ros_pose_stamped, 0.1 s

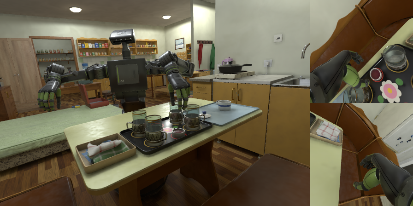R 530 -324 154, 14 0 -99, 99 8 14, 60, tips 15 10 125, 21 84 125, 4 85 126, -12 84 122, -28 87 109. L 656 262 148, -1 0 -100, -95 -30 1, 62, tips 15 -8 124, 24 -85 125, 6 -85 126, -10 -40 66, -21 -39 60. Base. Camera 1335 141 328, -97 4 -23, 5 100 -7
right_pose: {position: {x: 0.5299, y: -0.3241, z: 0.1543}, orientation: {x: 0.677, y: 0.733, z: 0.048, w: 0.052}}
right_gripper: {position: 0.0597}
right_thumb: {thumb_x: 0.0149, thumb_y: 0.0097, thumb_z: 0.1246}
right_index: {index_x: 0.0213, index_y: 0.0840, index_z: 0.1254}
right_middle: {middle_x: 0.0035, middle_y: 0.0847, middle_z: 0.1255}
right_ring: {ring_x: -0.0124, ring_y: 0.0843, ring_z: 0.1218}
right_little: {little_x: -0.0278, little_y: 0.0870, little_z: 0.1091}
left_pose: {position: {x: 0.6562, y: 0.2621, z: 0.1478}, orientation: {x: 0.808, y: -0.590, z: -0.004, w: 0.000}}
left_gripper: {position: 0.0621}
left_thumb: {thumb_x: 0.0148, thumb_y: -0.0083, thumb_z: 0.1242}
left_index: {index_x: 0.0242, index_y: -0.0853, index_z: 0.1255}
left_middle: {middle_x: 0.0061, middle_y: -0.0855, middle_z: 0.1256}
left_ring: {ring_x: -0.0100, ring_y: -0.0404, ring_z: 0.0662}
left_little: {little_x: -0.0212, little_y: -0.0390, little_z: 0.0599}
base: {forward: 0.0000, left: 0.0000, turn_left: 0.000}

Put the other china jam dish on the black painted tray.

right_pose: {position: {x: 0.5298, y: -0.3241, z: 0.1544}, orientation: {x: 0.677, y: 0.733, z: 0.048, w: 0.052}}
right_gripper: {position: 0.0600}
right_thumb: {thumb_x: 0.0152, thumb_y: 0.0093, thumb_z: 0.1246}
right_index: {index_x: 0.0213, index_y: 0.0842, index_z: 0.1254}
right_middle: {middle_x: 0.0036, middle_y: 0.0849, middle_z: 0.1256}
right_ring: {ring_x: -0.0123, ring_y: 0.0839, ring_z: 0.1218}
right_little: {little_x: -0.0276, little_y: 0.0865, little_z: 0.1091}
left_pose: {position: {x: 0.6546, y: 0.2631, z: 0.1478}, orientation: {x: 0.808, y: -0.590, z: -0.004, w: 0.000}}
left_gripper: {position: 0.0625}
left_thumb: {thumb_x: 0.0148, thumb_y: -0.0078, thumb_z: 0.1242}
left_index: {index_x: 0.0242, index_y: -0.0855, index_z: 0.1255}
left_middle: {middle_x: 0.0061, middle_y: -0.0858, middle_z: 0.1257}
left_ring: {ring_x: -0.0100, ring_y: -0.0399, ring_z: 0.0656}
left_little: {little_x: -0.0212, little_y: -0.0393, little_z: 0.0593}
